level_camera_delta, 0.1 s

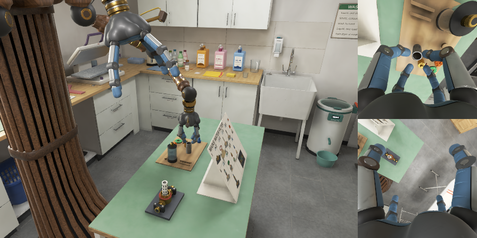R -101 200 680, 31 94 -15, -50 3 -87, 195, tips 0 -110 179, 109 0 179, 0 109 179, -109 0 179. L 55 741 1278, 0 100 0, -78 0 -63, 41, tips 0 31 178, 38 0 178, 0 -30 178, -38 0 178. Base. Camera 847, 0 43 90, 100 0 0

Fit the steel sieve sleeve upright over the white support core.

Rt500500500i500500500m500500500r500500500 L500500500500500500501t500499499i495500499m500502499r505500499 B500500500
